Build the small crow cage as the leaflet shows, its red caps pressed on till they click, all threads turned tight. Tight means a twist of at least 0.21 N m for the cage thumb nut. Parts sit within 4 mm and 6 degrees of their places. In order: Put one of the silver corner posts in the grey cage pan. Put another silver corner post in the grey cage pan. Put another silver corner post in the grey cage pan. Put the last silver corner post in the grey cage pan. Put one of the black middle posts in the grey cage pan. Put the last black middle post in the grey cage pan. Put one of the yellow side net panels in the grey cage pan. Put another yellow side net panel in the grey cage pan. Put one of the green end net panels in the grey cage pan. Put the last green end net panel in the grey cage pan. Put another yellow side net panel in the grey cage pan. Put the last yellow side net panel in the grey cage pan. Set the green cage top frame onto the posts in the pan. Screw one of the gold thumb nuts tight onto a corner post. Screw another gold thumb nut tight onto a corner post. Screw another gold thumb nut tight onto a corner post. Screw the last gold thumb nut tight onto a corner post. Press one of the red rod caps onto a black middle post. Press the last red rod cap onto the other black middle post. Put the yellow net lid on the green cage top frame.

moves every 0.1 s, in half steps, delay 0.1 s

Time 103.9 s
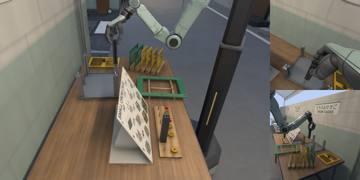C534 R474606543502595470400500492023t519536648i531577650m508577650r487552568e569605557

hold
R502506501501500503500
R504516500
R504532500
R503548499
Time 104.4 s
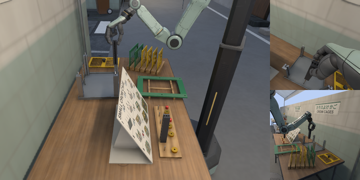C534 R474607543501596471400499492023t519536648i531577650m508577650r487552568e571606557

R500558500t501517495i498490497m500491496
R500564500
R502566501
R503568499
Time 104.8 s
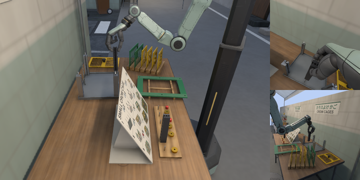C534 R474620543502596470400499492023t519535648i530577650m508577649r487552568e577608556

R500566500501500503500
R500566500
R502562501
R502558501
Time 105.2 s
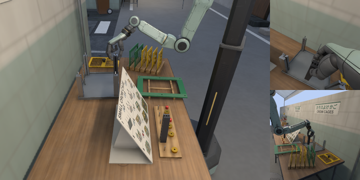C534 R474635543501596471400499492023t519535648i530577650m508577649r487552568e583610555

R500546500
R500534500
R500520500
R500510500
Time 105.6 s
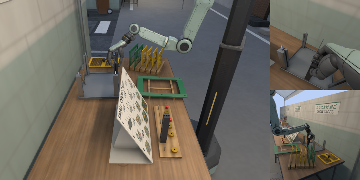C534 R474646543501596471400498492023t519535648i530577650m508577649r487552568e586611554

hold
R502500501
hold
R500500500
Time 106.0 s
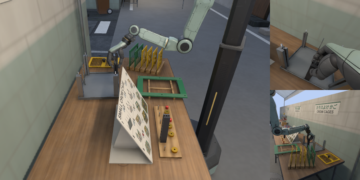C534 R474647543501596471400498492023t519535648i530577650m508577649r487552568e587611554

Rt501513497i500493498m500493497
Rt500504499i500498499m500498499
R500498500t500499500i500501500m500501500
hold
Ri500501500m500501500
Rt500499500
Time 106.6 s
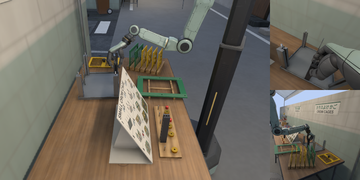C534 R474647543501596471400498492027t519533649i531579650m508579650r487552568e587611554

R500496500t500497500i500503500m500503500
R500488500t500493500i500506500m500506500r500498503
R502478501t500490500i500509500m500509500r500497507
R503458499t501489500i500511500m500511500r500497508
R504438495t501492500i500509500m500509500r500498507
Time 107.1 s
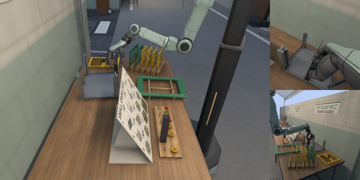C534 R474644543501596471400498492039t519527649i531585650m508585650r487550571e586611554

R518438482502494501500i500505500r500499505
R534448463503486504500t500498500
R554468439505478504500r500500502
R571484421504472506500t500499500
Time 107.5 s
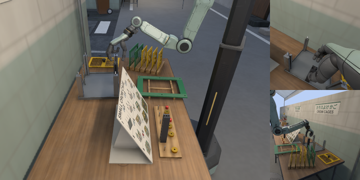C534 R478632539500596472401496487055t520519649i531593650m508594650r487548578e587611554

R581494410505468507500
R584498405505466507500
R585502403505464507500
R583502402505464507500
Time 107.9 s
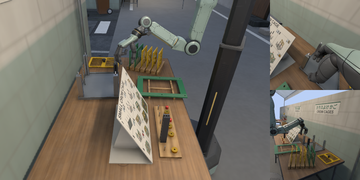C534 R495629521500597477407492465056t520519649i531593650m508594650r487548579e599613551

R578502398505462507500
R575502396505460507500
R570500392506460505500
R565500389506460505500
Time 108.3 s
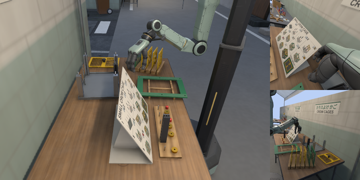C534 R513629499500599483421490439056t520519649i531593650m508594650r487548579e608613551

R556502385506458505500
R549504381505460504500
R543504379505460503500
R538504376505462503500
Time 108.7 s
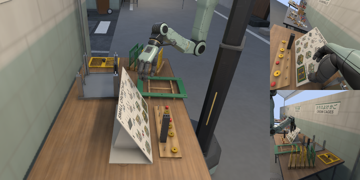C534 R525630474500599489443491418056t520519649i531593650m508594650r487548579e604613549

R534504374504464502500
R534504374504464502500
R532502373504464500500
R531502373504466500500
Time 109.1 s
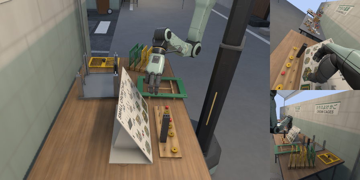C534 R533631448500600495468495405056t520519649i531593650m508594650r487548579e593611537

R528504378504468502500
R527508389504472502500
R523512411502478501500
R515514436500484500500
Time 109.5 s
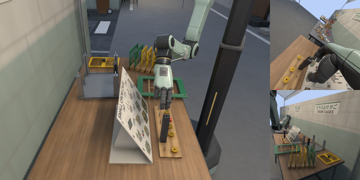C534 R540632422500600500492500400056t520519649i531593650m508594650r487548579e584605518

R507514468498492499500
R502512487498498499500
hold
R500502500
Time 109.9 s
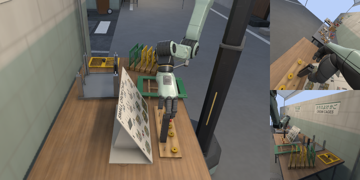C534 R542635413500600501500501400056t520519649i531593650m508594650r487548579e582602512

hold
hold
hold
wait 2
R500506500t500504500i500497500m500496500
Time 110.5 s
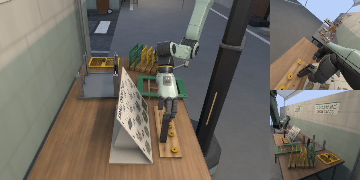C534 R542635413500600500500500400056t520519649i531593650m508594650r487548579e582602512

R500514500t500505500i500495500m500495500
R499524502t500505500m500495500
R499530502t500504500i500495500m500495500
R498532499t500504500i500495500m500495500
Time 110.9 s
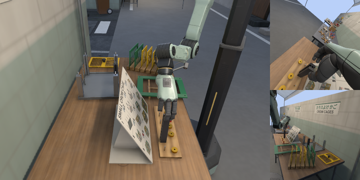C534 R542639413500600501500501400048t520523649i531589650m508589650r487548579e582602513

R500532500t500504500i500495500m500495500
R500524500t500504500i500495500m500495500
R500514500t500504500i500495500m500495500
R500506500t500504500i500495500m500495500
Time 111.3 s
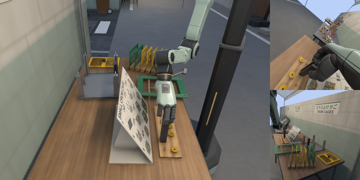C534 R542645413500600501500501400037t520527649i531583650m508583650r487548579e583603514

Rt500504500i500495500m500495500
Rt500504500i500495500m500495500
Rt499505500i500495500m500495500
Rt499500500i500498500m500499500
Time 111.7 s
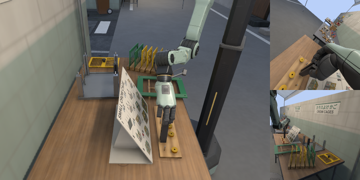C534 R542646413500600500500500400027t520532649i531577650m508577650r487548579e583603514

R500498500t500507498i499497499m500497498r500500499
R500492500t501515496i499495498m499494497r500500497
R500482500t502521494i499492497m499491496r500500496
R500462500t502519495
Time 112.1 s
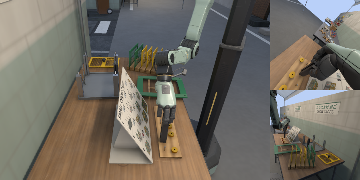C534 R542646413500600500500500400024t520533649i530576650m508576649r487548578e583603514

R499442502i499490497m500491497r500500497
R497430510r500500497
R494426522500504500500r500500497
R486436547500510500500r500501497
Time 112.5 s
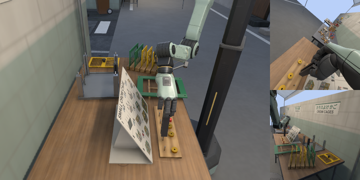C534 R542634414500600500499500400023t520534648i531575650m508576650r487548574e582602513

R479450572500514500500t502519495r500501497
R472462595501518498500
R467470613501524498500r500501497
R465474619503526499500
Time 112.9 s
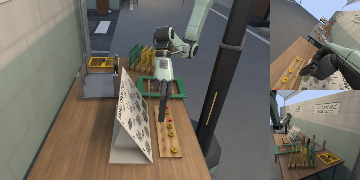C534 R537622428500600499489499401023t520534648i531575650m509576650r487549570e583605519

R465476619503524499500
R464474616503526499500r500502499
R461472617502528501500
R458470615502530501500
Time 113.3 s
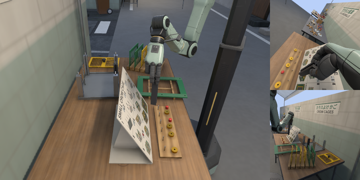C534 R530616454500600499470499405023t520534648i531575650m509576650r487550568e586609532

R456468614503532499500
R451466610503532499500
R443466604503534499500
R432466598504534500500
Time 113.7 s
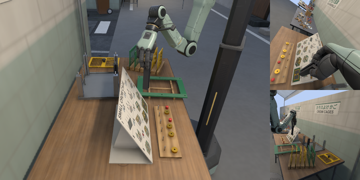C534 R520609478500600498449499414023t520534648i531575650m509576650r487552568e587610539

R422466591504536500500
R413470582503536499500
R404474574502534501500
R397480566502532501500
